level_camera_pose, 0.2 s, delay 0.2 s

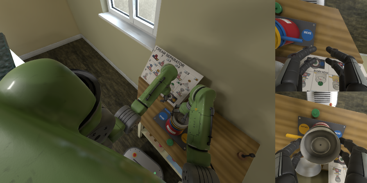R 269 640 242, 0 100 0, -80 0 60, 98, tips 19 -58 147, 18 55 147, -18 55 147, -18 -58 147. L 159 659 399, 1 100 2, -76 -1 65, 24, tips 19 20 146, 18 -20 147, -18 -20 146, -18 20 147. Base. Camera 1597, 0 83 56, 100 0 0
R567660311500600500420500560098t500500500i500500500m500500500r500500500 L540665350501600502424499565024t500500500i500500500m500500500r500500500 B500500500

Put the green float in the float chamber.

R567657311500600500420500560113t500494500i500509500m500510500r500492500 L535663340503600504422500563024m500500501r500500501
